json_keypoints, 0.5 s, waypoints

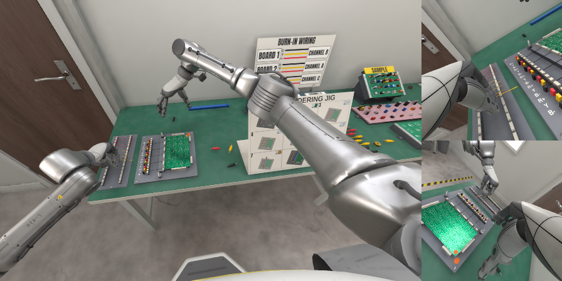R 724 56 149, -1 0 -100, -26 97 0, 104, tips 9 -10 133, 25 112 135, 7 113 135, -11 113 131. L 570 318 28, 13 -13 -98, -99 -4 -13, 0, tips 19 -46 121, 20 -55 123, 7 -47 72, -11 -45 64. Base. Camera 133 -9 597, 65 -10 -75, -15 -99 0
{"right": {"points": [724.7, 56.0, 268.8, 739.7, -3.8, 148.7, 707.6, 115.7, 148.9], "thumb": [8.8, -10.1, 133.0], "index": [24.9, 112.3, 134.9], "middle": [6.5, 112.7, 135.3], "ring": [-11.4, 113.2, 131.3]}, "left": {"points": [554.4, 333.1, 145.8, 560.2, 317.4, 26.6, 580.0, 318.1, 29.1], "thumb": [19.1, -46.4, 121.3], "index": [19.8, -55.2, 122.7], "middle": [6.7, -47.3, 72.3], "ring": [-10.6, -44.6, 64.3]}, "base": [0.0, 0.0, 0.000]}

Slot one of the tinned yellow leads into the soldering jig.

{"right": {"points": [724.9, 55.8, 268.4, 740.2, -4.4, 148.5, 708.1, 115.1, 148.3], "thumb": [8.8, -9.9, 133.1], "index": [24.9, 112.2, 134.9], "middle": [6.5, 112.7, 135.4], "ring": [-11.4, 113.0, 131.4]}, "left": {"points": [541.6, 216.1, 151.5, 524.6, 201.7, 33.1, 545.2, 202.4, 31.9], "thumb": [19.1, -49.4, 120.3], "index": [20.0, -52.9, 122.0], "middle": [6.7, -47.3, 75.3], "ring": [-10.6, -44.6, 67.3]}, "base": [0.1, -0.2, 0.000]}
